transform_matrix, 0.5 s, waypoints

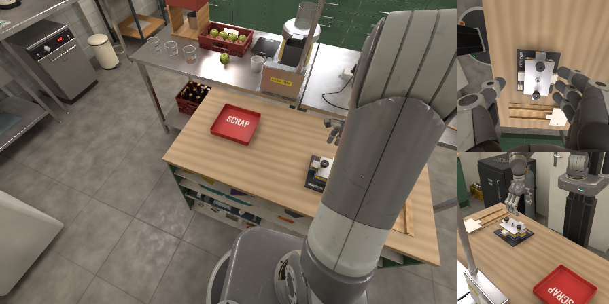R 529 -114 1078, 0 0 -100, 100 -10 0, 100, tips 0 -68 176, 30 56 178, 0 56 178, -30 55 178. Base. Camera 8 175 1730, 53 14 -83, 26 -97 0
matrix: 0.097 0.995 -0.001 0.529 0.995 -0.097 0.003 -0.114 0.002 -0.001 -1.000 1.078; gripper: 0.100; thumb: 0.000 -0.068 0.176; index: 0.030 0.056 0.178; middle: 0.000 0.056 0.178; ring: -0.030 0.055 0.178
base: 0.000 0.000 0.000

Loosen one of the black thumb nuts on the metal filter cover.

matrix: 0.923 0.384 0.002 0.531 0.384 -0.923 -0.005 -0.146 0.000 0.005 -1.000 1.078; gripper: 0.061; thumb: 0.000 -0.049 0.176; index: 0.030 0.033 0.178; middle: 0.000 0.033 0.178; ring: -0.030 0.032 0.178
